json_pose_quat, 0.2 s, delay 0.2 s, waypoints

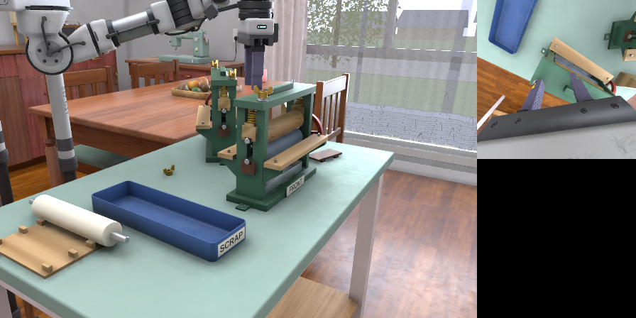R 784 -86 1110, 0 0 -100, -44 90 0, 50. Base. Camera 965 -888 1229, -24 91 -33, 97 26 1
{"arm": {"position": [0.784, -0.086, 1.110], "rotation": [0.000, -0.228, 0.974, 0.000], "gripper": 0.050}, "base": [0.000, 0.000, 0.000]}

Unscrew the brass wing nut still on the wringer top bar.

{"arm": {"position": [0.797, -0.112, 1.110], "rotation": [0.001, -0.153, 0.988, 0.001]}, "base": [-0.001, 0.000, 0.000]}
